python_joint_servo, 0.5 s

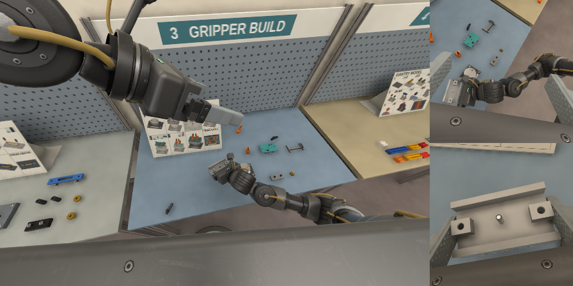R joints 19 27 -70 116 17 -62 -148, 452 -49 958, 65 35 -67, 47 -88 0, 100. L joints 138 29 -87 144 -42 -5 -13, 335 -17 1449, 32 -74 -59, -88 -47 12, 110. Torso joints 924. Base. Camera 124 -4 1611, 59 -4 -81, -6 -100 0
right.servo_j([0.326, 0.466, -1.213, 2.026, 0.296, -1.085, -2.576])
right.gripper.move(0.100)
left.servo_j([2.403, 0.506, -1.511, 2.511, -0.727, -0.082, -0.229])
left.gripper.move(0.110)
torso.move(0.924)
base.move(0.000, 0.000, 0.000)

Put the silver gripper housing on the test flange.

right.servo_j([0.248, 0.639, -1.159, 2.090, 0.553, -1.082, -2.599])
right.gripper.move(0.090)
left.servo_j([2.405, 0.508, -1.510, 2.514, -0.727, -0.083, -0.227])
